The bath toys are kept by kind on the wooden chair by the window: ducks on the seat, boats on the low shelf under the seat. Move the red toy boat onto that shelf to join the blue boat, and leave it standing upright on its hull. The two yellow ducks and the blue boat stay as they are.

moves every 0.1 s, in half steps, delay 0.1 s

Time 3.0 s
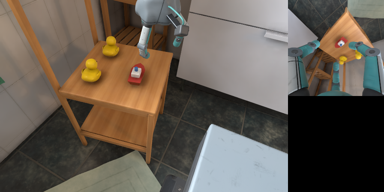C549 R516569358500595530400501498075t500448647i537521647m463521647e536446300

R515560542512458516500t500501500
R511558539511460520500t500508499i487493497m513493497
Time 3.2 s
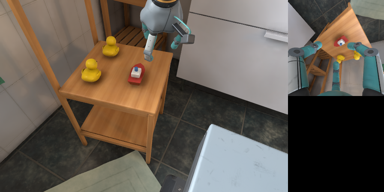C549 R517574362493594533401498486069t500454647i536520647m464520647e538449305

R510554538508462521500t500505500i499500500m501500500
R508552538507464525500t500505500
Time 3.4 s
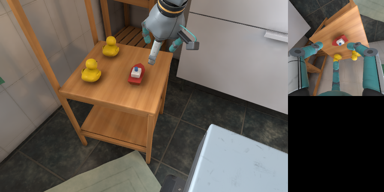C549 R517580365484593535403493475060t500456646i530518646m470518646e541453310

R504550535507464527500t500502500
R503548532507464527500t500501500
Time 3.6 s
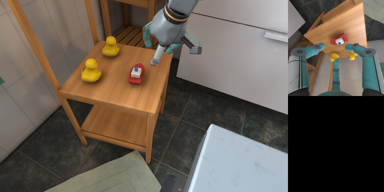C549 R517584368475591534407487465062t500459646i533519646m467519646e544457316

R501546532506464529500
R500544529506464529500
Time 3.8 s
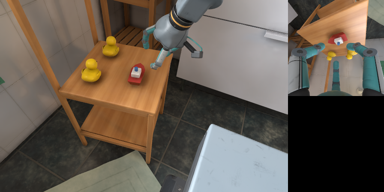C549 R517588371465588532413481455063t500460646i534520647m466520647e548462321

R498544527506464529500
R495540524507464527500
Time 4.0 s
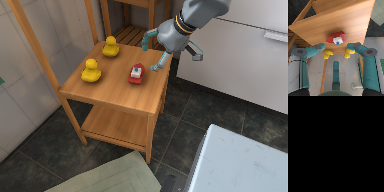C549 R517592373454584529419475446063t500460646i534520647m466520647e551468325

R494538521507464527500
R492534519505466524500
